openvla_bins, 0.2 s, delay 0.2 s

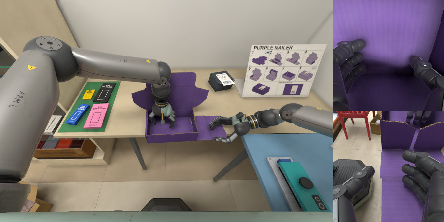R 233 102 633, -89 32 31, -9 -81 58, 44, tips 0 -32 145, 23 30 146, 0 29 146, -23 30 146. L -20 60 699, 1 65 76, -100 0 2, 73, tips 0 43 144, 23 -43 146, 0 -48 146, -23 -45 146. Base. Head 0 50. Camera 592, 0 -64 -77

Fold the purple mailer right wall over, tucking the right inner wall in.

128 128 128 128 128 128 89 128 128 128 128 128 128 128 128 128 128 128 128 128 128 128 128 128 128 144 128 128 128 128 128 128 128 128 128 128 128 128 128 128 128 128 128
